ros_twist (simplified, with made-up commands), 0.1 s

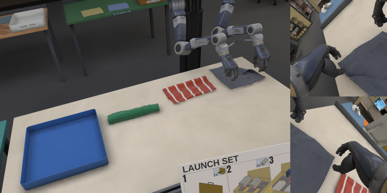R 619 -100 75, 0 0 -100, 99 14 0, 40, tips 15 19 125, 24 74 125, 6 74 125, -10 40 66, -21 39 59. L 608 104 75, 0 0 -100, -100 3 0, 40, tips 15 -20 124, 24 -74 125, 6 -74 125, -10 -40 66, -21 -39 60. Base. Camera 1662 -892 916, -77 19 -60, 31 95 -10

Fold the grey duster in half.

right_twist: {linear: {x: 0.000, y: 0.000, z: 0.000}, angular: {x: 0.00, y: 0.00, z: 0.00}}
right_gripper: {position: 0.040}
right_thumb: {thumb_x: 0.000, thumb_y: 0.000, thumb_z: 0.000}
right_index: {index_x: 0.000, index_y: 0.000, index_z: 0.000}
right_middle: {middle_x: 0.000, middle_y: 0.000, middle_z: 0.000}
right_ring: {ring_x: 0.000, ring_y: 0.000, ring_z: 0.000}
right_little: {little_x: 0.000, little_y: 0.000, little_z: 0.000}
left_twist: {linear: {x: 0.000, y: 0.000, z: 0.000}, angular: {x: 0.00, y: 0.00, z: 0.00}}
left_gripper: {position: 0.040}
left_thumb: {thumb_x: 0.000, thumb_y: 0.000, thumb_z: 0.000}
left_index: {index_x: 0.000, index_y: 0.000, index_z: 0.000}
left_middle: {middle_x: 0.000, middle_y: 0.000, middle_z: 0.000}
left_ring: {ring_x: 0.000, ring_y: 0.000, ring_z: 0.000}
left_little: {little_x: 0.000, little_y: 0.000, little_z: 0.000}
cmd_vel: {linear: {x: 0.002, y: 0.050}, angular: {z: 0.00}}
